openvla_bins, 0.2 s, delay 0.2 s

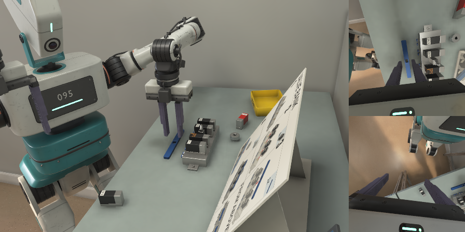R -363 52 692, 9 88 47, 76 -37 53, 128. L -3 50 938, 9 88 47, 94 7 -32, 34. Base. Camera 532, -9 -88 -47

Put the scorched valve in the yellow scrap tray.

128 128 128 128 128 128 255 139 110 108 128 128 128 143 128 128 128
